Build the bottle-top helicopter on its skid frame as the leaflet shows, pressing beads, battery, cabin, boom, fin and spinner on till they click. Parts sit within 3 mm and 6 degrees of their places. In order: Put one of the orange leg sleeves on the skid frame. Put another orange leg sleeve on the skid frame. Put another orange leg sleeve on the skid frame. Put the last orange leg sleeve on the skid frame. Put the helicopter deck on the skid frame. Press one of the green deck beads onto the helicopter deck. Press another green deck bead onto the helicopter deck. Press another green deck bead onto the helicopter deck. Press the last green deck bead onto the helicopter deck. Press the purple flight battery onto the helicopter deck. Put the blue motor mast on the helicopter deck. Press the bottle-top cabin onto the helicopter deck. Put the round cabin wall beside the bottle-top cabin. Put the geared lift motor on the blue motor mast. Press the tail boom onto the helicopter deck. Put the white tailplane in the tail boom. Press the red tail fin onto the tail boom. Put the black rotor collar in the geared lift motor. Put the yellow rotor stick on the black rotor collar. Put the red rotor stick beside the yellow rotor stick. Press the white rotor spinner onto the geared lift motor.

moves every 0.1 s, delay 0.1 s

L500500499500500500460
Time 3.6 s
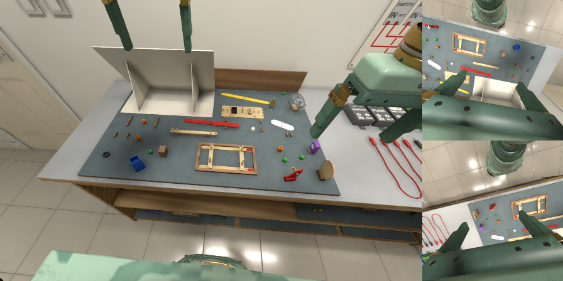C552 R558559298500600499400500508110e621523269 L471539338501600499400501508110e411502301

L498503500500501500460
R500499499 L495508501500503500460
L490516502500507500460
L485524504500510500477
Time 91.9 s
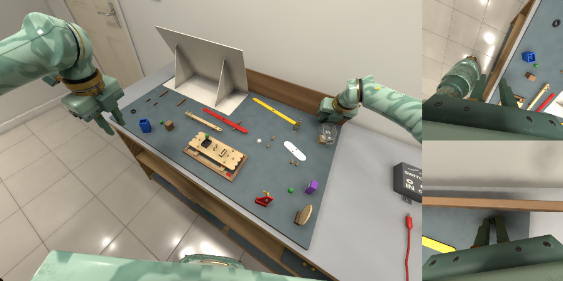C552 R615627377512593535594501467014e605556288 L431588329500600500543500590030e375546285

R496475498500499500500
R489468495500496500500
R475464489500491500500
R461466483499486500500
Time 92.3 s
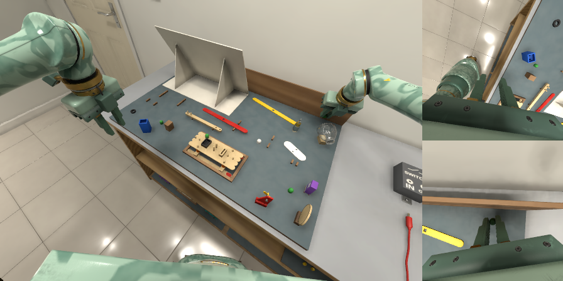C552 R611615376511593536596500471014e611548284 L431588329500600500543500590030e375546285

R452475479499482501500
R446485477499480501500
R444493476499479501500
R442497475499479501500
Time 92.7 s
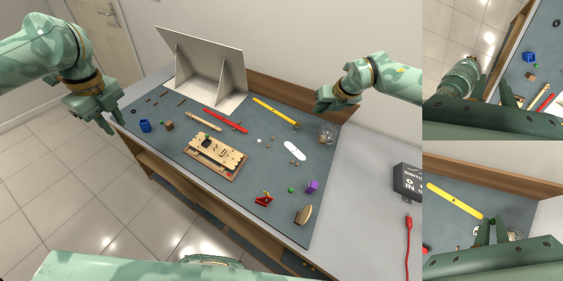C552 R591606367501593537600500497014e616544279 L431588329500600500543500590030e375546285

R442498475500479501500
R442498475500478500500
R442498474499478500500
R441499474499478501500
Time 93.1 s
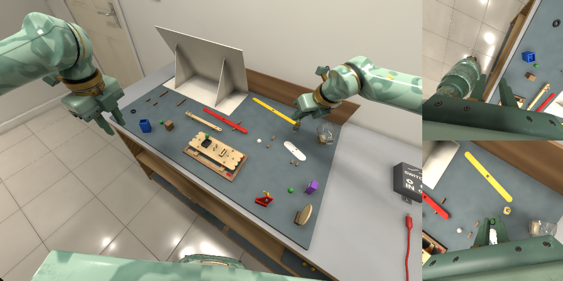C552 R567605356490593536596500527014e615543280 L431588329500600500543500590030e375546285

R441499474499478501500
R443498474500479500500
R442498473500479500500e482497517
R443500474499479501500e480498518
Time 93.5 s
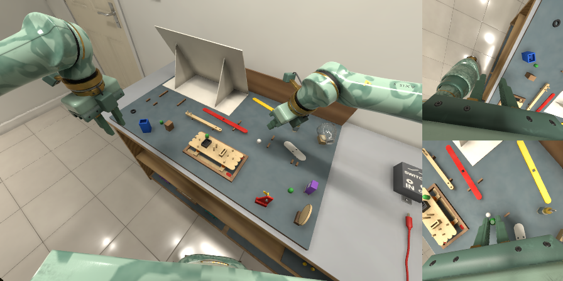C552 R542604345480593531583500556014e610543285 L431588329500600500543500590030e375546285

R445504474499479501500e478501518
R451507477500481501500
R460512481500485500500
R472515486500490500500
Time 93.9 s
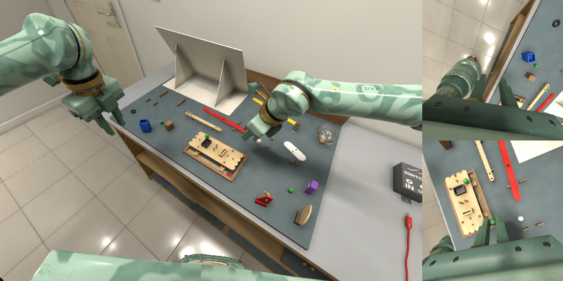C552 R520607335471593523563500577014e600545293 L431588329500600500543500590030e375547285

R484514492500494501500
R494510497
R500506499500499500500
hold
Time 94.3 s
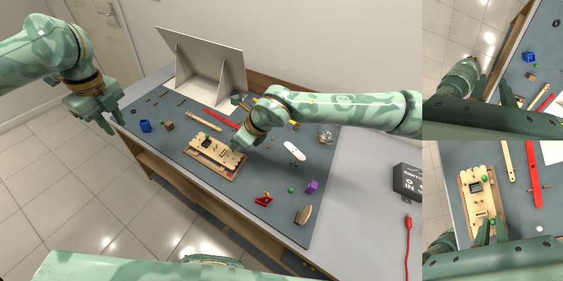C552 R514612332469593521557501582014e598548294 L431588329500600500543500590030e375547285

hold
hold
R500500500
R500503499
R500505499
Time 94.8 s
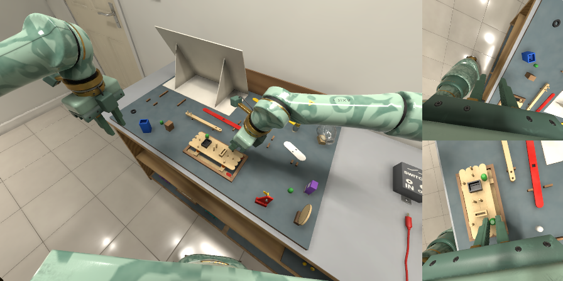C552 R515613332469593521557501582014e598548294 L431588329500600500543500590030e375547285

R501505499
R501505500
R500505500
R500504499
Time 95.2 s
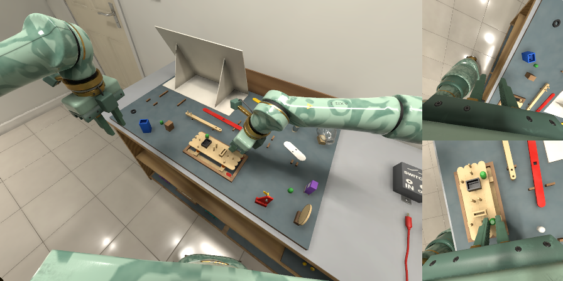C552 R515615332469593521557501582014e597549294 L431588329500600500543500590030e375547285

R500504499
R500505499
R500505499
R500504500
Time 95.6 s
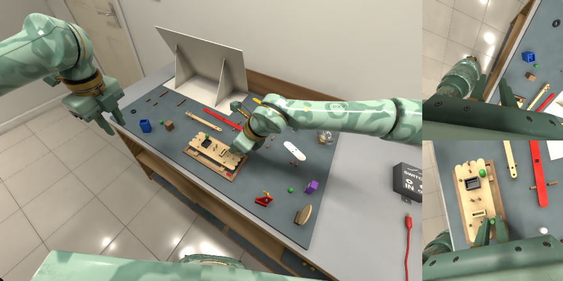C552 R515617332469593521557501582014e597551294 L431588329500600500543500590030e375547285

R500503500
R500504499
R500505499
R500507499500500500500
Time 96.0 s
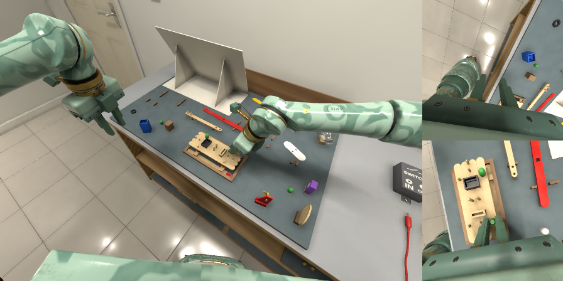C552 R515618332469593521557500582014e597551294 L431588329500600500543500590030e375547286

R500508499
R500509499
R500510500
R500500501500500500500
R500500500
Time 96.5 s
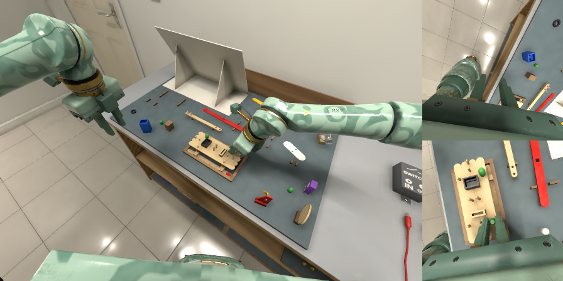C551 R515618333468592522557500582014e598552294 L431588330500600500543500590030e375547286

hold
R500500500500500500500
hold
hold
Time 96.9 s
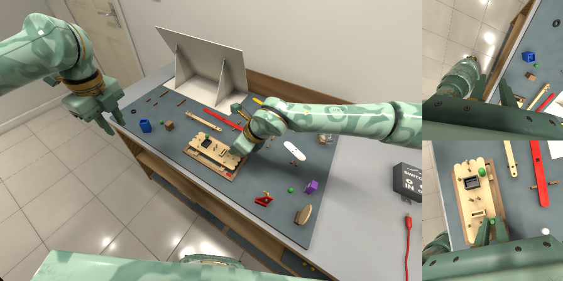C552 R515618332468592521557500582014e598551294 L431588329500600500543500590030e375547285

R500500500500500499510 L502503505500496500500
R500500500500500499508 L504507511500491500500
L506512519500486500500
R500499499 L508517527500480500500
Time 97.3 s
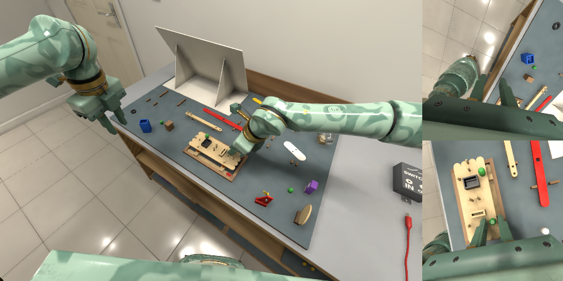C552 R515618332469593521557500582022e597551294 L432590333500600500534501594030e377548288

R500493499 L511522536500473500500
R501486500 L513526544501467500500
R510480498499501499500 L514528547501465500500
R521476496498502497500 L515529546501465500500
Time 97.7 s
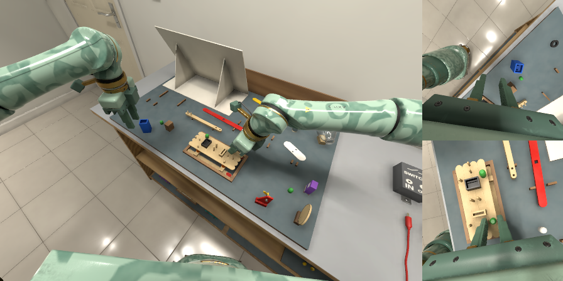C552 R515615332470593521557500582022e599548293 L437600349500600498493502600030e389552299

R536473492496504496500 L514529544501466500500
R548473489495506494500 L513528541502469500500
R554475488494506493500 L511525534502474500500
R556478487494506493500 L508521525502481500500
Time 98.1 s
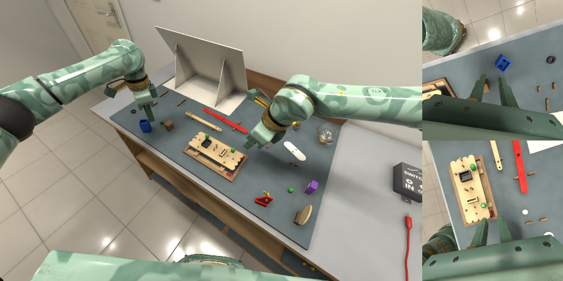C552 R532603328477596518563500578022e610539285 L443613367500600498448502586030e405557308

R556479487494507493500 L504516515502489500500
R556479486493507493500 L502511507501495500500
R557479486493507493500 L501505502501498500500
R557480486493506493500
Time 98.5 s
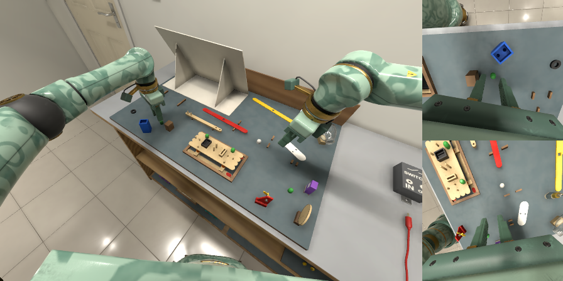C552 R556594323488599511570500572022e621532272 L444619373500600498437501577030e411559309

R555482487493506493500
R553484487493506493500
R544488489494505494500e508491479
R535493492495504496500
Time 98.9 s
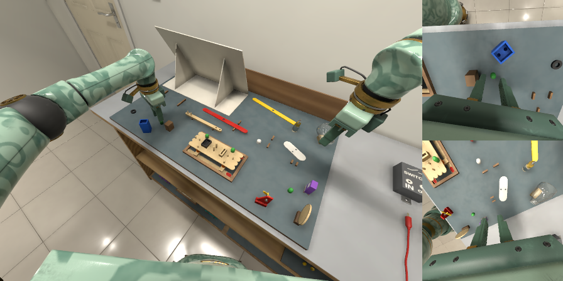C552 R578587318497600503576500565022e627529261 L444619373500600499436501577030e410559309

R523498494496503497500
R514502497
R506502499499501498500
R502501499
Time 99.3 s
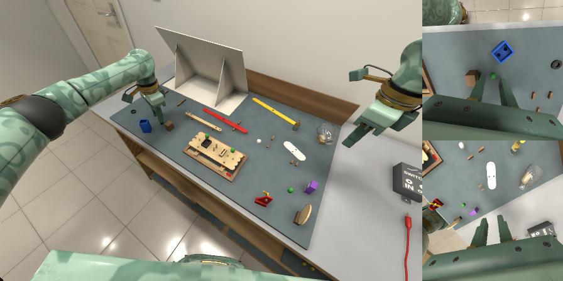C552 R586587317500600499578501563022e628529258 L444619373500600499436501577030e410559309

hold
hold
L501503501
L501508502500499499500
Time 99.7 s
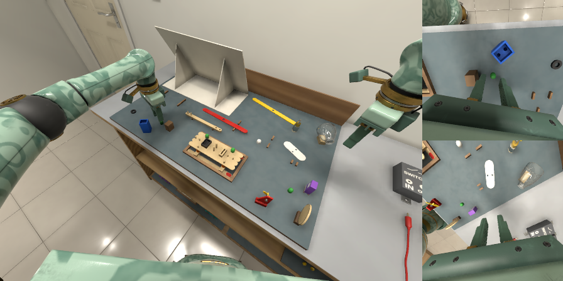C552 R587587316501600499578500562022e628529258 L444619373500600499436501577030e411559309

L501513503
L502515502
L501515501501499500500
L500513500
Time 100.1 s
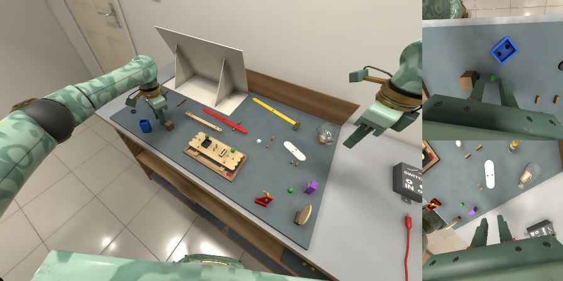C552 R587587316501600498578500562022e628529258 L445626374501600499435501576030e413562309

L500508500
L501504499
L500502499
hold
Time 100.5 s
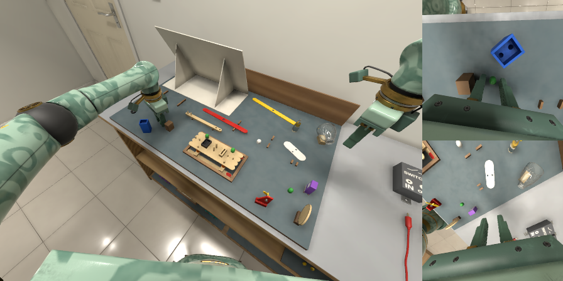C552 R587587316501600498578500562022e628529258 L445628374501600500435501576030e413563309

hold
L500499500
L500499500500500500470
hold
hold
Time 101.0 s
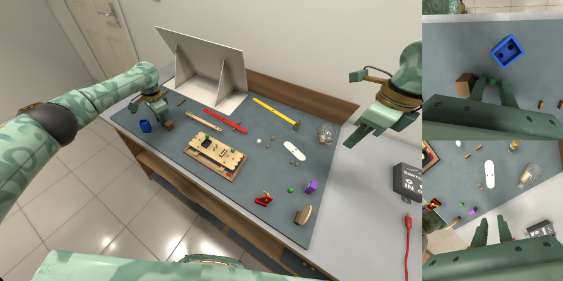C552 R587587316501600498578500562022e628529258 L445628374501600500435501576014e414563309

hold
L500498499
L500493499
L501486499500501500500
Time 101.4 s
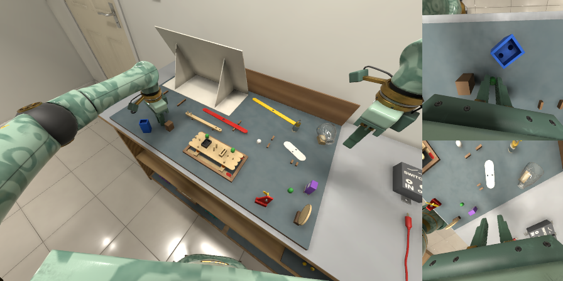C552 R587587316501600498578500562022e628529258 L445627374501600500435501576013e413563309

L504476497500502500500
L508469492500503500500
L518466482500507500500
L529469472499511500500
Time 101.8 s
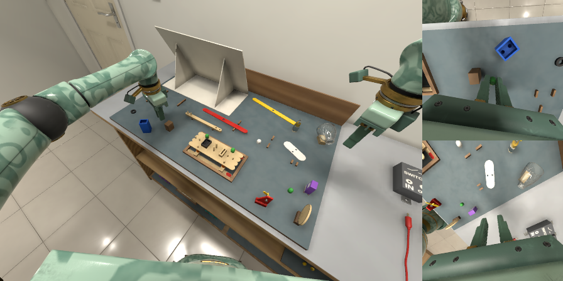C552 R587587316501600498578500562022e628529258 L449616371501600501439500580013e409558309

L537477465499514500500
L540488461499515500500
L541496460499515500500
L542500459498516500500
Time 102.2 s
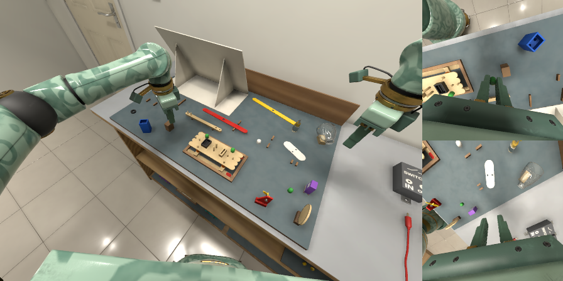C552 R587587316501600498578500562022e628529258 L465609355501600500457500590013e408556309

L541503460498516500500
L539505463499514500500
L532507468499512500500
L524507476500509500500
